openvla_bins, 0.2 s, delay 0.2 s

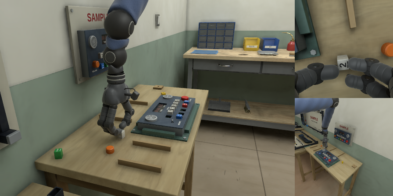R -102 116 792, 1 95 30, -55 26 -80, 11, tips 0 -19 159, 15 16 161, -15 13 159. Base. Camera 404, -2 -94 -34

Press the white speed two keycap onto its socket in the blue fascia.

148 102 127 128 85 112 0 128 128 128 128 128 128 128 128 128 128 128 128
